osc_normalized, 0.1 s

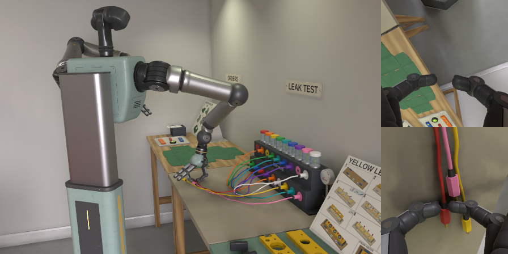R 319 -287 6, -19 19 -96, -68 69 26, 9, tips 0 -15 129, 23 103 129, 0 13 131, -23 103 129. L 433 120 318, 0 0 -100, -10 100 0, 20, tips 0 20 129, 23 -103 129, 0 -18 131, -23 -102 129. Base. Camera -1258 -883 628, 91 35 -20, 35 -94 -4

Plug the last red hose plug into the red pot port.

[0.001, 0.000, -0.008, 0.000, 0.000, 0.000, 0.89, 0.000, -0.017, -0.001, 0.000, 0.000, 0.000, 0.000, 0.019, 0.001, 0.000, 0.000, 0.000, 0.000, 0.000, 0.000, 0.000, 0.000, 0.000, 0.69, 0.000, 0.000, 0.000, 0.000, 0.000, 0.000, 0.000, 0.000, 0.000, 0.000, 0.000, 0.000, 0.000, 0.000, 0.000]
